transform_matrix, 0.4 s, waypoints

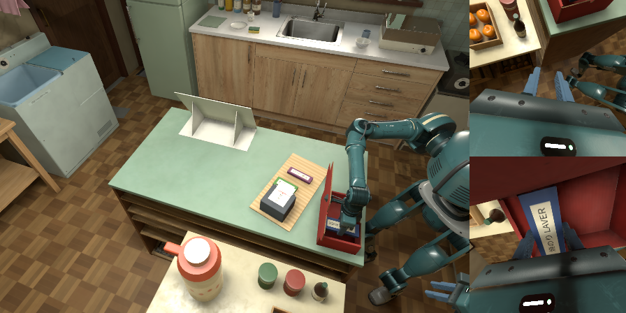R 511 -21 947, 1 0 -100, -55 -83 0, 55. L 394 288 1027, 24 -51 -83, -91 -42 0, 30. Base. Camera 1062 375 1945, -18 -65 -74, -96 28 -1
right matrix: 0.833 -0.554 0.006 0.511 -0.554 -0.833 0.002 -0.021 0.004 -0.005 -1.000 0.947; gripper: 0.055
left matrix: 0.347 -0.907 0.237 0.394 -0.749 -0.420 -0.512 0.288 0.564 0.000 -0.826 1.027; gripper: 0.030
base: 0.000 0.000 0.000

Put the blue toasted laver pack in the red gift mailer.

right matrix: 0.841 -0.541 0.006 0.519 -0.541 -0.841 -0.001 -0.025 0.006 -0.003 -1.000 0.895; gripper: 0.050
left matrix: 0.347 -0.907 0.237 0.394 -0.749 -0.420 -0.512 0.287 0.565 0.000 -0.825 1.027
